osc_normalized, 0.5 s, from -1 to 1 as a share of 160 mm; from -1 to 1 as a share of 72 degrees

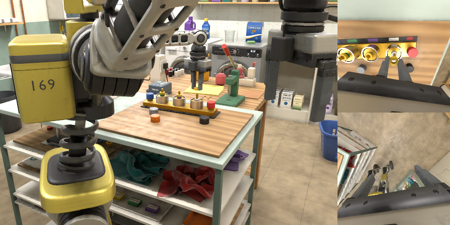R 342 -317 314, 0 0 -100, 0 -100 0, 110. L 508 450 131, 0 0 -100, 49 -87 0, 24. Base. Camera -26 -730 482, 31 89 -34, 95 -33 0

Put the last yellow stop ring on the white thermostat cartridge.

[0.000, 0.000, 0.000, 0.000, 0.000, 0.000, -1.00, 0.004, -0.006, -0.027, 0.000, 0.000, 0.000, 0.99, 0.000, 0.000, 0.000]
